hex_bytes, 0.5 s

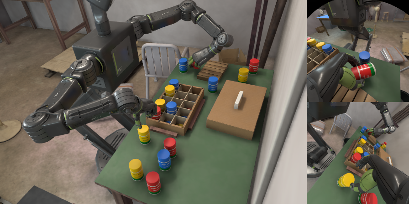R -110 704 721, 0 100 0, 48 0 88, 55, tips 15 11 125, 24 82 125, 6 82 125, -10 40 66, -21 39 59. L 158 757 1198, -17 87 47, 94 -1 34, 41, tips 15 -18 124, 23 -74 125, 6 -74 125, -10 -41 57, -22 -41 53. Base. Camera 821, -7 65 76, 99 10 0

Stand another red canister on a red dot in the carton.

8008008008008008006C58008008008008008008008008008008008008008008009427C151E80066C7FFB998008008008008008008008008008067E27F27FB7F47E9800800800
